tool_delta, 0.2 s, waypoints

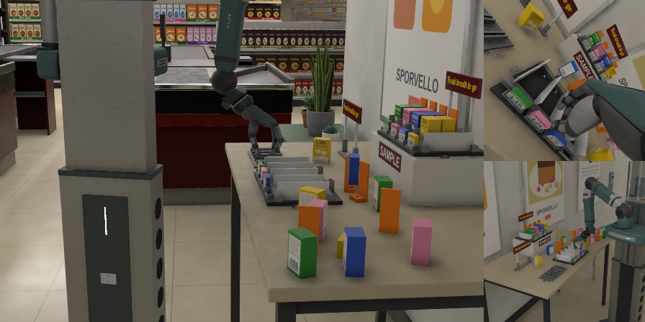R 70 402 1752, 4 97 -24, 100 -2 10, 23, tips 15 28 124, 21 66 126, 4 66 125. Base. Camera 1348, 0 24 97, 100 -1 0

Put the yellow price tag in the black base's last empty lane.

R502500500500499500501t500500500i500501500m500501500 B490500493
